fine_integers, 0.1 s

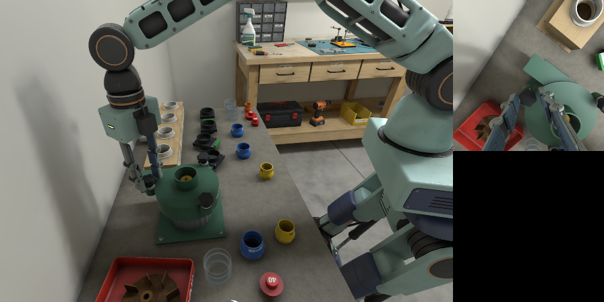R 629 181 147, 0 1 -100, -34 -94 -1, 40. Base. Camera 356 551 505, 18 -80 -57, -98 -21 -2
62880,18133,14689,-30897,5332,46,3984,0,0,0

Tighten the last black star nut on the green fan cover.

62880,18133,14589,-31305,-1892,68,3985,3,-6,0
